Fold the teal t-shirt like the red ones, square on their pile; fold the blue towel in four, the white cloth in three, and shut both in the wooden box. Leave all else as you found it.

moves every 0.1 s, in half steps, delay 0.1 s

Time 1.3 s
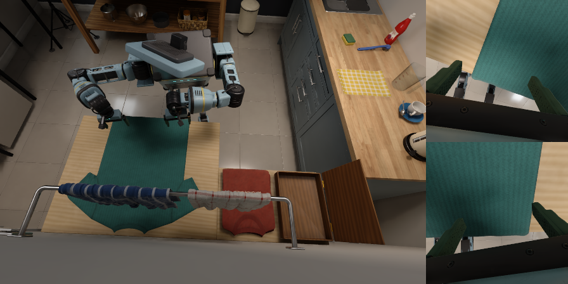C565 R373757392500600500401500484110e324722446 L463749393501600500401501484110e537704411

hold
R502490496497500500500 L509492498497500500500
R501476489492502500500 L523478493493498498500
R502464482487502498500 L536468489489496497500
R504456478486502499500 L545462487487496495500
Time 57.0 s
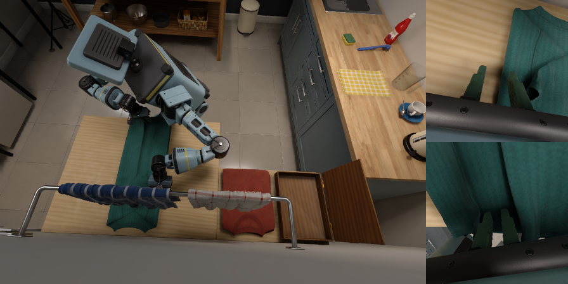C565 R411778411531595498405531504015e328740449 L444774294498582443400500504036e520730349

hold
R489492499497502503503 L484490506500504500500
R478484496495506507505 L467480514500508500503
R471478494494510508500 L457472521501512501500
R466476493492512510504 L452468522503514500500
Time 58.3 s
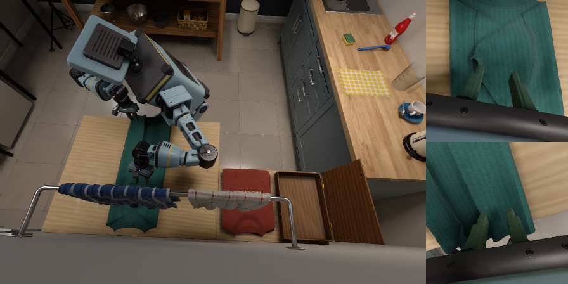C565 R392767407511597480403515521030e320727456 L418762308483583446404500530042e503725334

R441496500488522511500e477480534 L419500554500520503500
R440496503488522511500 L419500557500520503500
R439496507488522511500 L422500560500520503500
R437496511488522511503 L423500561500522503500
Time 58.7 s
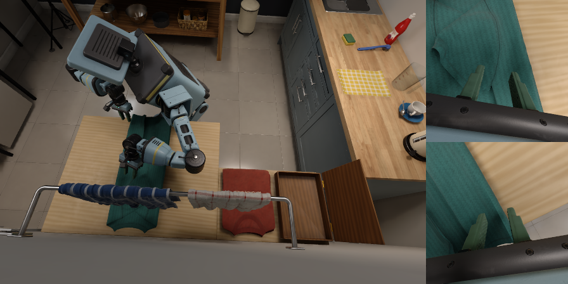C565 R378766407497595470408509537034e315723464 L399762321473582450411499545042e488723326

R436496512488522511500 L429500564500522503500
R434496514488520511500 L434502568500520503500
R435496518488520511500 L440500571498520504500
R435496521488522511504 L446500571498520504500
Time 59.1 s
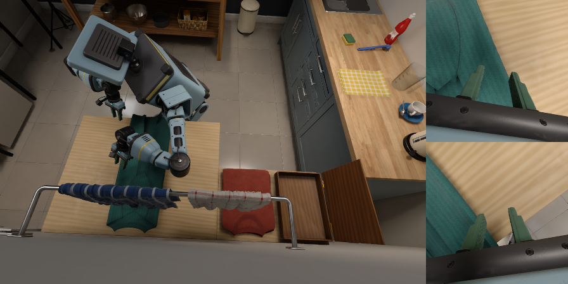C565 R364765410484592463414506551037e310722473 L384762335464581454419497558042e471721322

R435496521488522511500 L451502571498520504500
R437498522488520511500 L453502570498520504503
R438498524490518509500 L456502570498520504500
R439498525490518509500e489498550 L460502572498518504500e432446508
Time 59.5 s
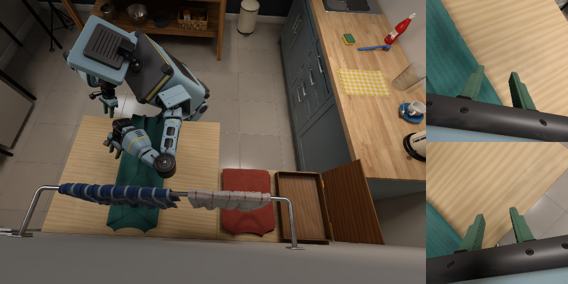C565 R350764414471586459423505563041e306723484 L373762351456579459428496570042e455722321

R443496527492518510500e491494546 L464502568498516504500
R446496527491518508504e492498548 L469500564498516504500
R451498523491516508500 L473504562500516503500
R454498520493514507500 L474502558500514503500
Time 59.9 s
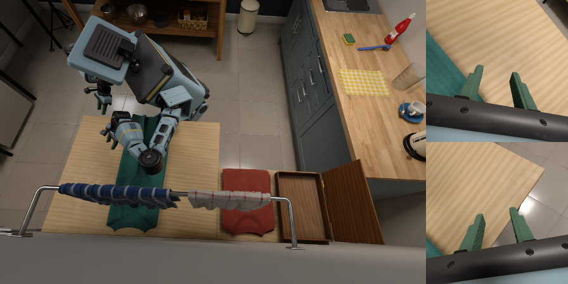C565 R337764420460581458432504573043e303723495 L365763365448578464438495578045e440715323

R458500519494512505500 L479502551500512503500
R465500518494510505500 L482502543500510503500
R480498510 L492502526
R493498504 L498500510500502500500
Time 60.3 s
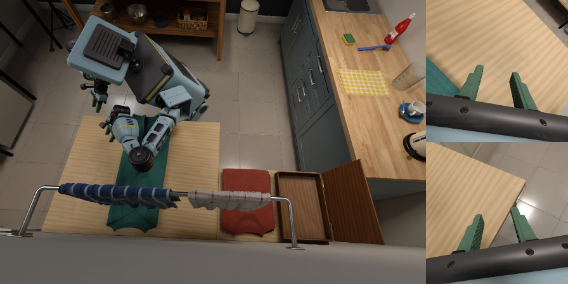C565 R328764424453577457438505579045e302724504 L361763377444576468446495584045e429715326

L500500500
hold
hold
hold
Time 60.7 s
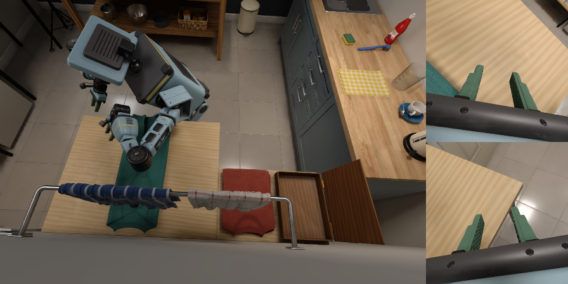C565 R328763425452577457439505579045e302724505 L360763378443576469446495584045e428715327

B499499502
B497496509
B493492520
B490488531
B486484540
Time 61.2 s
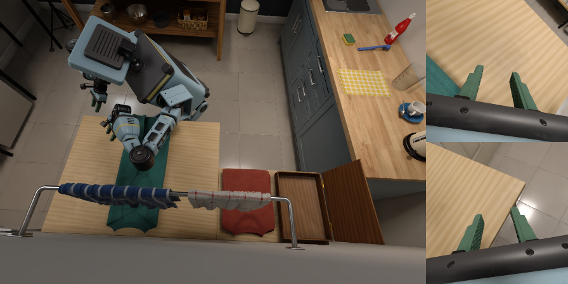C565 R329763424453577456437505577045e301724503 L363763377444576467444495583045e432715328

B483480549
B481477557
B479474564
B477471571
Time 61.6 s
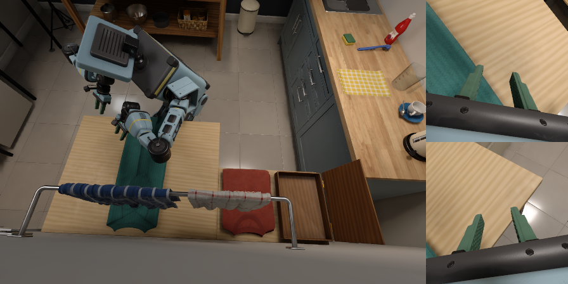C565 R336763420459577451428505569045e298724494 L375763378449576461435495576045e452715340

B476469575
B475468578
B474467579
B474467581
